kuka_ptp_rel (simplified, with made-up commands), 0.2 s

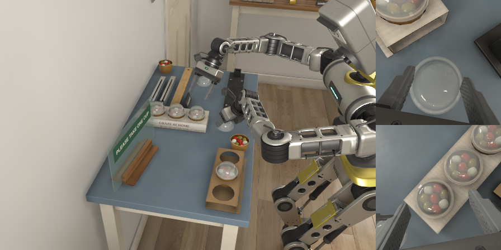R joints 79 52 -70 90 -91 69 -10, 567 -218 135, 39 38 -84, 71 -71 0, 78. L joints 80 5 -92 89 -118 59 35, 455 -148 43, 31 -45 -84, -82 -57 0, 62. Torso joints 372. Base. Camera 599 1027 909, 1 -80 -60, -100 -2 2

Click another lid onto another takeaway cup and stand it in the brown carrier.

R: PTP_REL {A1 0.06, A2 -0.04, A3 0.00, A4 -0.04, A5 0.01, A6 0.06, A7 0.01}
L: PTP_REL {A1 3.43, A2 5.43, A3 2.31, A4 8.18, A5 2.43, A6 3.52, A7 2.07}
L: GRIP(59.8)
